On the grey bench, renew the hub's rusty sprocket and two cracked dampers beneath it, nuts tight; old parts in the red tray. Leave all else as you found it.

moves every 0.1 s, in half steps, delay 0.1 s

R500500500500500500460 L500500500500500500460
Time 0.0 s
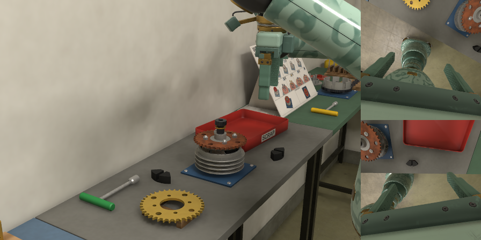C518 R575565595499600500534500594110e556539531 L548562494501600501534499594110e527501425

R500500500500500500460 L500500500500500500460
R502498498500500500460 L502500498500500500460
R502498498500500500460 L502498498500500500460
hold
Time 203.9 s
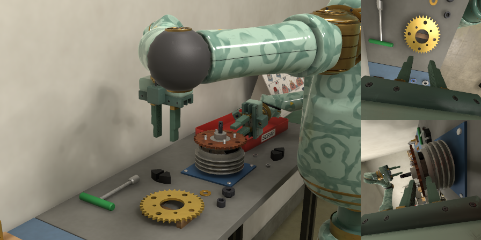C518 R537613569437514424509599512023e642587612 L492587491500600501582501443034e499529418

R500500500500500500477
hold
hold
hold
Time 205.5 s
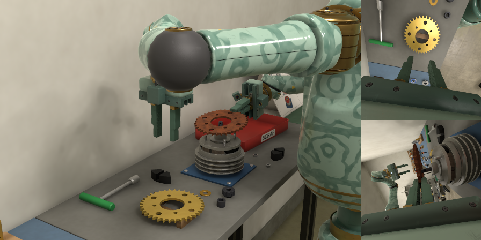C518 R536596568437516424510599513005e643580619 L492587491500600501582501443034e499529418

R512462536
R524474575
R530490602500504498500
R532506613505508495500
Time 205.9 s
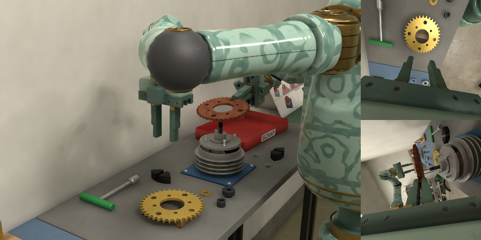C518 R539589576438516423510599513005e646575622 L492587491500600502582501443034e499529418

R533518617510512489500
R533526619514516486500
R533532619515516484500
R532536615514516486500
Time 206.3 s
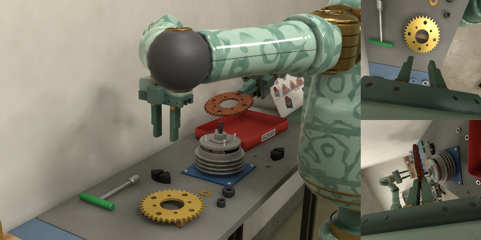C518 R546592600434527430519596519005e653566626 L492587491500600502582501443034e499529418

R528536602514518486500
R523536583515518484500
R517534558515516484500
R510528536514516488500
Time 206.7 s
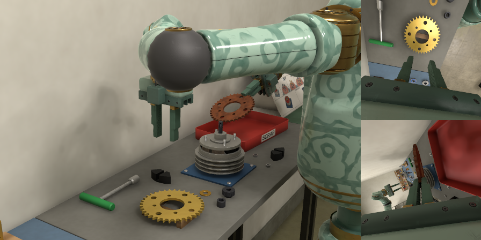C518 R552600622431544443534590527005e656560628 L492587491500600501582501443034e499529418

R505516517507510493500
hold
R500496500
hold
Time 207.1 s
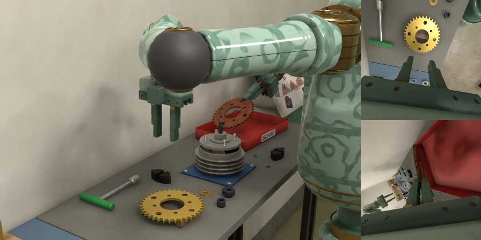C518 R553605627430553451543585531005e657558629 L492587491500600501582501443034e499529418

R500496500499500504500
R500496498
R500502498497500504500
R501510496497502504500
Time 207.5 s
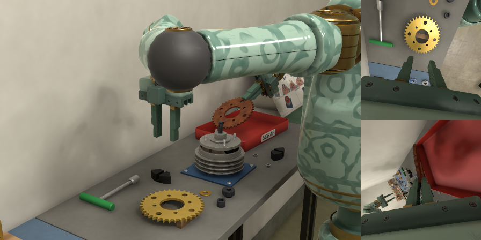C518 R553605627430552451542585531005e657558628 L492587491500600501582501443034e499529418

R501518496
R503520496498502502500
R502520498
R500522498e494508497
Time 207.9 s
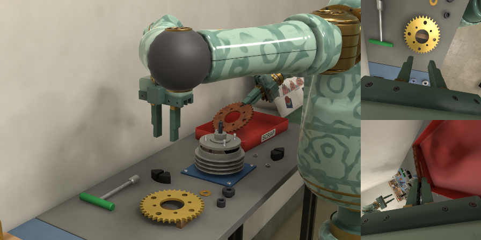C518 R553610626429552452543586529005e657560628 L492587491500600501582501443034e499529418

R500524498
R500524500
R502522498
R500514498
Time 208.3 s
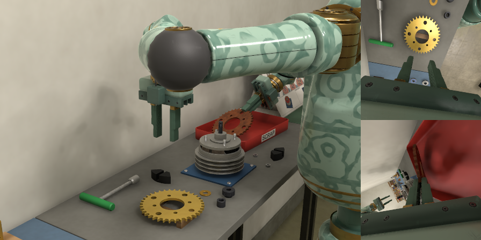C518 R553615626429552452543586529005e656563627 L492587491500600501582501443034e499529418

R500504498
hold
hold
R504504501503500494510
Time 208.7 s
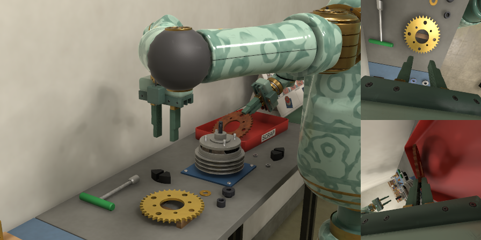C518 R553617626429551452542586529005e655564626 L492587491500600501582501443034e499529418

R506510503508500491508
R508514503510500489500
R506514503508500487500
R506514503508500487504
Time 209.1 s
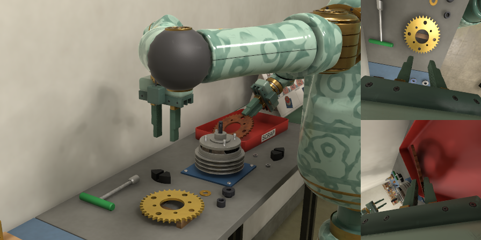C518 R554619627432557454547582533014e655563627 L492587491500600501582501443034e499529418

R506516503508500487500
R506516503508500487500
R506516501508500487504
R504516501508500489500
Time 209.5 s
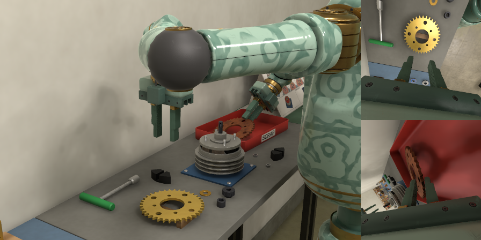C518 R555623628439567458556574538022e653562628 L492587491500600501582501443034e499529418

R504516503510500489500
R504516501510500488500
R502514500508500487508
R502516500508500487500
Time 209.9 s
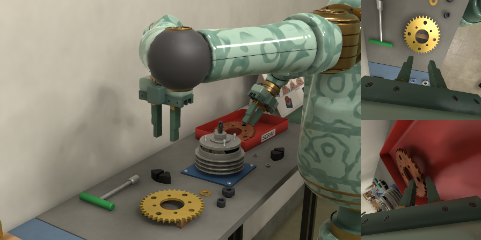C518 R556627628445575463562566543031e652561629 L492587491500600501582501443034e499529418

R502518500508500487500
R502520500508500487500
R502516500508500489500
R506510503505500493500
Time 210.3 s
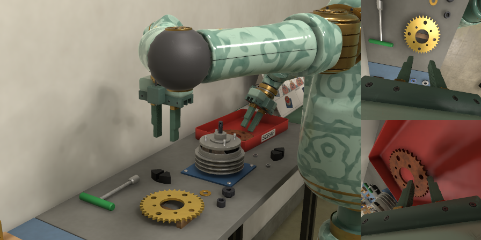C518 R556631628453582468568557546030e649562629 L492587491500600501582501443034e499529418

R511502508
R516500511
R515500509
R509498506
